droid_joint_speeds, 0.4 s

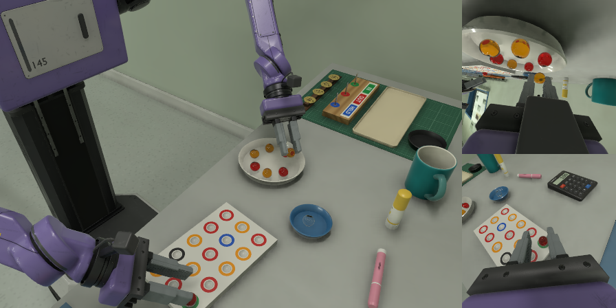R joints 94 45 63 81 136 18 -53, 683 -156 64, 56 61 -56, 72 -69 -2, 34. L joints 125 50 21 103 96 -7 11, 609 250 55, 66 -46 -60, 59 80 4, 21. Torso joints 695. Camera 954 -339 612, -51 56 -65, 74 67 0

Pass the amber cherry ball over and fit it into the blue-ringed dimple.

[0.04, -0.13, 0.12, -0.05, 0.28, 0.42, 0.36, 0.55, 0.18, -0.37, -0.22, 0.16, 0.36, -0.45, -1.52, 1.00, -0.002]
